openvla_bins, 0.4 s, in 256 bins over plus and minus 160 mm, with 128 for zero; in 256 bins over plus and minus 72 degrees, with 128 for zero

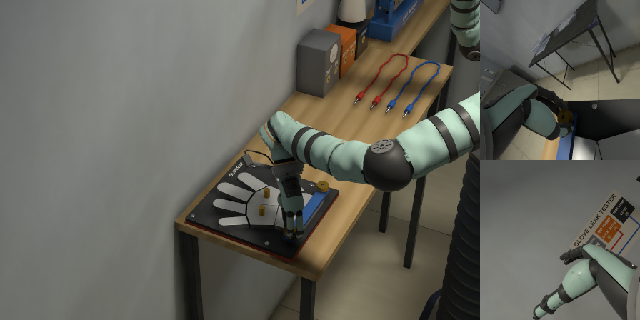R 305 -482 1646, -90 13 -42, -42 -50 76, 81, tips 13 -10 103, 18 89 104, 3 89 105. L 104 144 1542, 2 80 60, -28 -57 77, 20, tips 13 -22 104, 21 -55 105, 5 -55 105. Base. Camera 1096, -2 -80 -60

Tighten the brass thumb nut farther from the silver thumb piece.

128 128 128 128 128 128 255 128 128 128 128 128 128 128 128 128 128 128 128 128 153 147 18 128 128 128 128 128 128 128 128 128 128 128 128
